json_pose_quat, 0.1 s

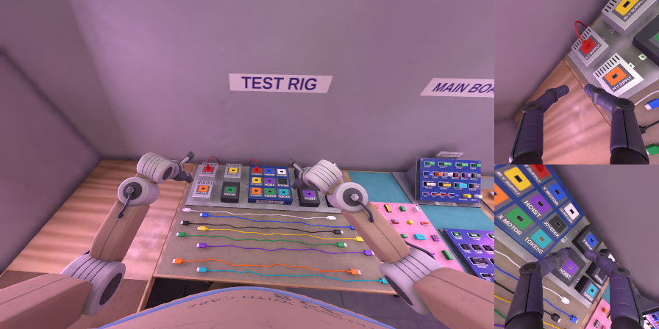R 496 -214 963, 60 -8 -80, 55 -68 48, 24, tips 0 -20 146, 0 20 147. L 523 256 967, 61 5 -79, -56 -68 -47, 24, tips 0 20 146, 0 -20 146. Base. Head 0 48. Camera 94 0 1489, 67 0 -75, 0 -100 0
{"right": {"position": [0.496, -0.214, 0.963], "rotation": [0.160, 0.875, 0.365, 0.276], "gripper": 0.024, "thumb": [0.000, -0.020, 0.146], "index": [0.000, 0.020, 0.147]}, "left": {"position": [0.523, 0.256, 0.967], "rotation": [0.151, -0.871, 0.371, -0.283], "gripper": 0.024, "thumb": [0.000, 0.020, 0.146], "index": [0.000, -0.020, 0.146]}, "base": [0.000, 0.000, 0.000], "head": [0.002, 0.839]}

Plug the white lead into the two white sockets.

{"right": {"position": [0.471, -0.247, 0.936], "rotation": [0.166, 0.858, 0.443, 0.202], "gripper": 0.023}, "left": {"position": [0.500, 0.258, 0.950], "rotation": [0.187, -0.855, 0.440, -0.203], "thumb": [0.000, 0.021, 0.146]}}
